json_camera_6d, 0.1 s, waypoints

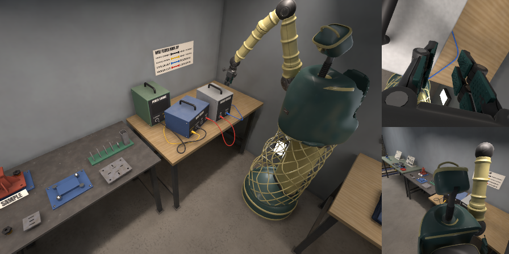R 346 -414 1725, -8 55 83, 60 -64 48, 36. Base. Camera 1124, 1 -77 -64
{"arm": {"position": [0.346, -0.414, 1.725], "rotation": [-0.796, -0.538, 0.278, 0.600, -0.641, 0.479], "gripper": 0.036}, "base": [0.000, 0.000, 0.000]}

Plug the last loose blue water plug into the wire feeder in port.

{"arm": {"position": [0.302, -0.447, 1.762], "rotation": [-0.806, -0.557, 0.200, 0.565, -0.622, 0.542], "gripper": 0.041}, "base": [-0.001, 0.000, -0.001]}
